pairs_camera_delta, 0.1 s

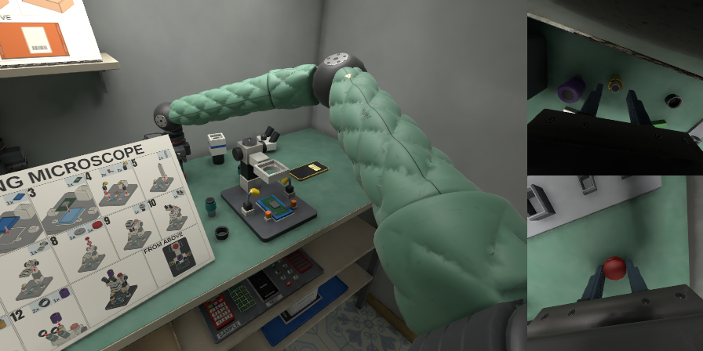R -288 0 877, 0 86 52, -43 -47 77, 37. L -672 51 686, -1 85 52, 77 -33 55, 43. Base. Camera 1295, 1 -85 -52

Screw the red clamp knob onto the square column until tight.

R: position x=+2 y=-6 z=-5 grip=-9 | L: position x=+0 y=+0 z=+0 | base forward=+0 left=+0 turn_left=+0.0
